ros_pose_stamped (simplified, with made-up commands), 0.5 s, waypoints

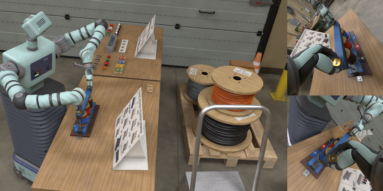R 535 -147 996, 0 -1 -100, -54 84 -1, 23, tips 12 22 104, 21 57 105, 5 57 104. L 419 95 996, -1 2 -100, -77 64 2, 23, tips 14 -22 104, 20 -57 105, 5 -58 104. Base. Camera 1469 -1170 2085, -37 73 -58, 87 49 6
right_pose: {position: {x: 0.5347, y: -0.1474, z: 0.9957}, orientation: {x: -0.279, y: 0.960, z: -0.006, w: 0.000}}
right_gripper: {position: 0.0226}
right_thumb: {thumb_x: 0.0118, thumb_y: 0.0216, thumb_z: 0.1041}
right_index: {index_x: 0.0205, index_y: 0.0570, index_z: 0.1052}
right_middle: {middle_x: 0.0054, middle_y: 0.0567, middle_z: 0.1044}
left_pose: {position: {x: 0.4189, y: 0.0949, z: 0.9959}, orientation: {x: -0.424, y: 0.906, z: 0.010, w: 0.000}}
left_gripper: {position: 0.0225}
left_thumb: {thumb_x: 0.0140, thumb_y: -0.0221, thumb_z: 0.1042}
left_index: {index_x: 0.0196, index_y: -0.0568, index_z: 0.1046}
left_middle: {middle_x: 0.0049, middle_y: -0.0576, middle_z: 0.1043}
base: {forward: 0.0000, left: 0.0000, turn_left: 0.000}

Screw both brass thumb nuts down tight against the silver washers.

right_pose: {position: {x: 0.5340, y: -0.1466, z: 0.9955}, orientation: {x: 0.183, y: 0.983, z: -0.004, w: -0.002}}
right_gripper: {position: 0.0078}
right_thumb: {thumb_x: 0.0154, thumb_y: 0.0376, thumb_z: 0.1001}
right_index: {index_x: 0.0193, index_y: 0.0506, index_z: 0.1036}
right_middle: {middle_x: 0.0050, middle_y: 0.0510, middle_z: 0.1025}
left_pose: {position: {x: 0.4207, y: 0.0949, z: 0.9959}, orientation: {x: 0.053, y: 0.999, z: 0.003, w: -0.002}}
left_gripper: {position: 0.0079}
left_thumb: {thumb_x: 0.0139, thumb_y: -0.0368, thumb_z: 0.1001}
left_index: {index_x: 0.0187, index_y: -0.0504, index_z: 0.1030}
left_middle: {middle_x: 0.0050, middle_y: -0.0514, middle_z: 0.1024}
base: {forward: 0.0001, left: 0.0000, turn_left: 0.000}
